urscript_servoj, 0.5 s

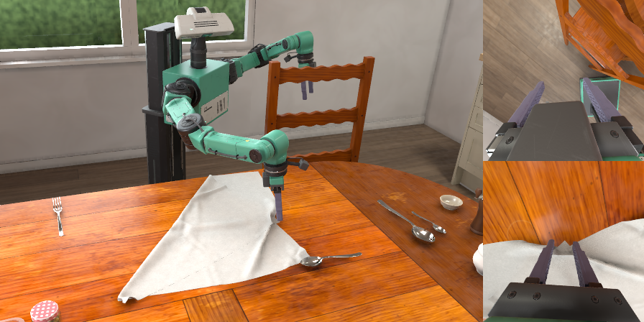R joints 77 50 -56 40 -109 92 -36, 560 -404 777, 13 5 -99, 37 -93 0, 37. L joints 105 83 -75 124 100 -108 42, 404 330 916, 17 5 -99, 0 -100 -5, 80. Torso joints 569. Camera 937 -1568 1552, -36 82 -45, 91 42 4
servoj([1.3501, 0.8786, -0.9809, 0.7013, -1.9050, 1.6082, -0.6278]) # right
rq_move(137) # right
servoj([1.8281, 1.4409, -1.3073, 2.1600, 1.7460, -1.8848, 0.7374]) # left
rq_move(0) # left
set_torso([0.569])

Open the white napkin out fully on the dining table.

servoj([1.2974, 0.8922, -0.9793, 0.7163, -1.8881, 1.5660, -0.6287]) # right
rq_move(235) # right
servoj([1.8275, 1.4378, -1.3080, 2.1581, 1.7449, -1.8849, 0.7383]) # left
